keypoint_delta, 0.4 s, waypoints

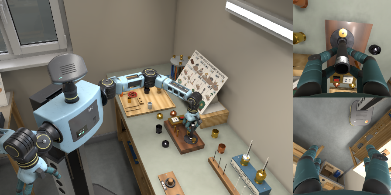R -363 751 495, 0 100 0, 51 0 86, 112, tips 19 -66 131, 19 66 131, -19 66 131, -19 -66 131. L 274 1055 1115, 0 100 0, -92 0 -39, 14, tips 19 15 130, 19 -15 131, -19 -5 127, -19 5 127. Base. Camera 1175, 0 59 80, 100 0 0

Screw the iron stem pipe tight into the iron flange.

R500500499500500501500500501 L503499500511500507486500492t500480490i499532482m500520487r500480487 B500500500
